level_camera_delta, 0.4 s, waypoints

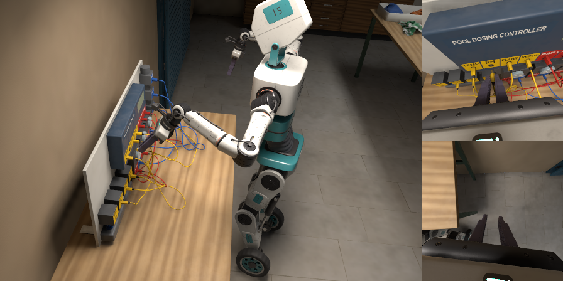R 179 1083 2198, -24 97 6, 26 0 97, 32. L -234 1012 1297, -63 77 5, 7 0 100, 12. Base. Camera 1274, 3 59 80, 100 -6 0

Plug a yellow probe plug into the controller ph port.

R500500500 L497500500500500500488 B500500500
